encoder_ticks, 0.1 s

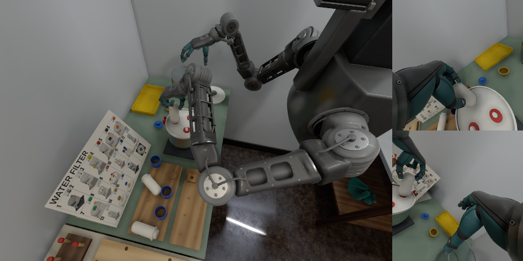R joints 20 17 5 131 33 -98 -3, 509 -244 1114, 24 9 -97, 91 33 25, 96, tips 15 -12 123, 21 106 124, 4 106 125, -13 107 122. L joints 66 24 -66 106 38 -93 63, 548 16 1061, 0 0 -100, -100 8 0, 41, tips 15 -20 124, 24 -76 125, 6 -77 126, -10 -40 66. Torso joints 392. Base. Camera 374 519 1638, 8 -56 -82, -98 -19 3
2278,2236,2108,3535,2426,927,2012,96,15,-12,123,21,106,124,4,106,125,-13,107,122,2801,2321,1300,3255,2475,984,2764,41,15,-20,124,24,-76,125,6,-77,126,-10,-40,66,392,0,0,2048

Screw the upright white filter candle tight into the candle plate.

2278,2236,2108,3535,2426,928,2012,96,15,-12,123,21,106,124,4,106,125,-13,107,122,2801,2317,1300,3251,2472,975,2774,37,15,-22,124,23,-73,125,6,-73,125,-10,-40,66,392,0,0,2048
